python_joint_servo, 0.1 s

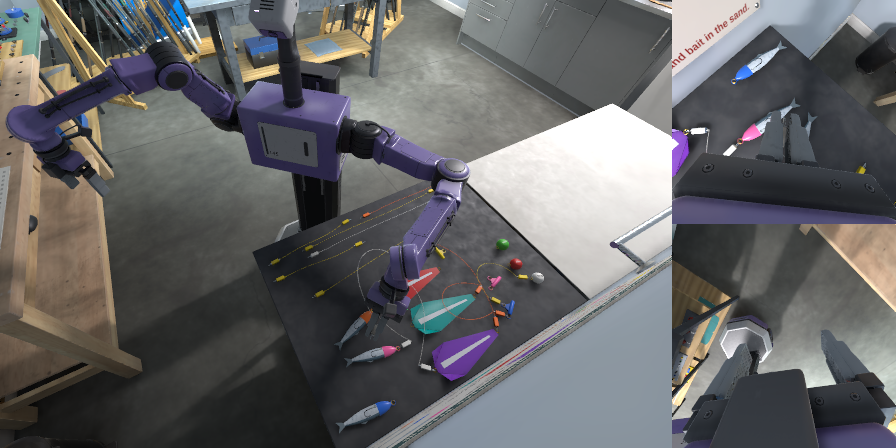R joints 151 -2 -42 81 49 -94 -14, 488 -468 274, 0 0 -100, 0 -100 0, 94. L joints 94 75 90 94 69 68 -11, 617 403 137, 57 -14 -81, -23 -97 1, 11. Torso joints 685. Base. Camera 880 376 934, -57 -16 -81, -28 96 1
right.servo_j([2.628, -0.041, -0.730, 1.413, 0.860, -1.635, -0.238])
right.gripper.move(0.094)
left.servo_j([1.636, 1.305, 1.565, 1.649, 1.202, 1.182, -0.193])
left.gripper.move(0.011)
torso.move(0.685)
base.move(0.000, 0.000, 0.000)

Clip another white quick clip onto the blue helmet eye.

right.servo_j([2.627, -0.040, -0.730, 1.411, 0.860, -1.636, -0.237])
left.servo_j([1.592, 1.158, 1.546, 1.311, 1.238, 1.103, -0.227])
left.gripper.move(0.000)
base.move(0.000, 0.000, -0.001)
